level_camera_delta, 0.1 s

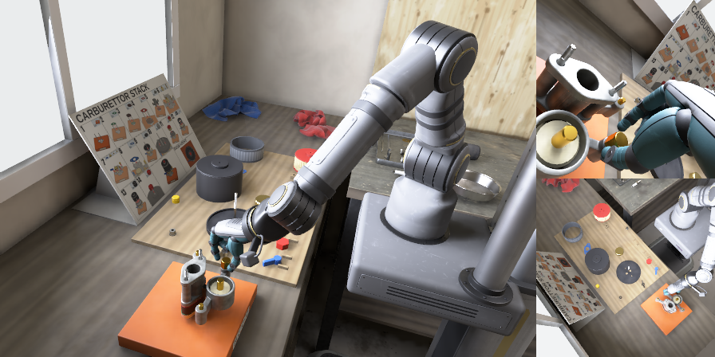R -36 494 549, -8 99 7, -77 -11 63, 13, tips 13 22 105, 13 57 105, 5 37 62. Base. Camera 1430, 4 49 87, 100 -9 0

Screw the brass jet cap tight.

R502500500500449500499t500500500i500499500m500500499 B500500500
